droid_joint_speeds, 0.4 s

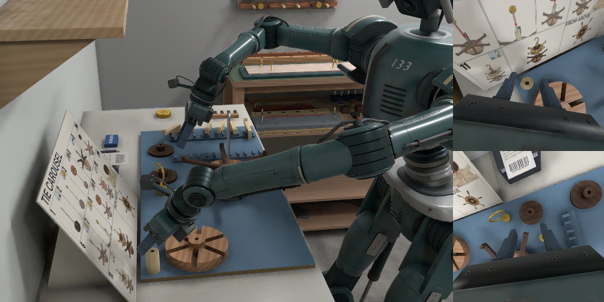R joints 90 53 -98 101 -112 65 64, 556 -259 128, 44 1 -90, -17 -98 -9, 48. L joints 92 24 -118 56 -57 34 -26, 686 132 87, 43 -41 -80, -70 -72 -1, 48. Torso joints 445. Base. Camera 759 1068 756, -22 -87 -44, -97 24 1

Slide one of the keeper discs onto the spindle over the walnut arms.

[0.00, 0.07, -0.08, -0.13, 0.11, -0.43, -0.85, 0.56, 0.00, 0.00, 0.00, 0.00, 0.00, 0.00, 0.00, 0.56, 0.000, 0.000, 0.000, 0.000]
